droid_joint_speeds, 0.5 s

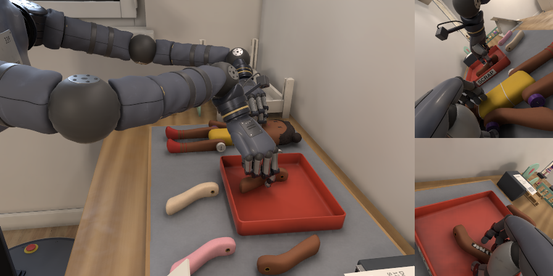R joints 84 17 -92 69 49 -93 111, 678 -131 816, 8 6 -99, 57 -82 0, 22, tips 16 21 124, 15 72 125, 7 44 73, -10 41 62, -22 40 57. L joints 70 26 -64 47 122 -68 -78, 676 114 822, 8 -36 -93, -13 92 -37, 55, tips 15 -12 124, 21 -81 125, 4 -82 125, -13 -82 121, -27 -85 109. Torso joints 569. Base. Camera 551 -733 1217, 2 89 -46, 100 -1 2

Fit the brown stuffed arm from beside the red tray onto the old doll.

[0.10, 0.02, 0.08, 0.04, 0.05, -0.12, -0.07, 0.77, 0.000, 0.000, 0.000, 0.000, 0.000, 0.000, 0.000, 0.000, 0.002, 0.000, 0.000, 0.005, -0.001, 0.000, 0.003, 0.00, 0.00, 0.00, 0.00, 0.00, 0.00, 0.00, 0.44, 0.000, 0.000, 0.000, 0.000, 0.000, 0.000, 0.000, 0.000, 0.000, 0.000, 0.000, 0.000, 0.000, 0.000, 0.000, 0.000, 0.000, 0.000, 0.000]
